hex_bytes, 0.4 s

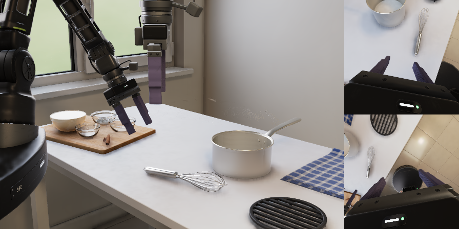R -32 201 920, 0 100 0, -5 0 -100, 110. L -106 401 1342, 45 88 -18, -56 11 -82, 76. Camera 525, 0 26 96, 100 1 0

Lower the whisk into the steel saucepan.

804803802800800800000AC1A10A657208907BB4EA
